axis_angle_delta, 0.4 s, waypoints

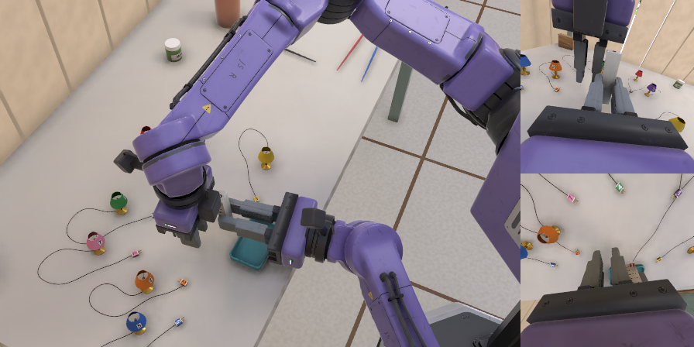R 542 -261 56, -4 -8 -100, -59 -80 9, 18. L 484 -262 72, 80 -60 -3, -60 -80 11, 19. Camera 590 196 774, -20 -58 -79, -94 33 -1

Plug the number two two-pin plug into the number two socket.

right position: 0.4 0.9 0.0; rotation: -0.01 0.00 1.00 26.2; gripper: 2.0
left position: 0.3 -0.4 0.0; gripper: 0.0
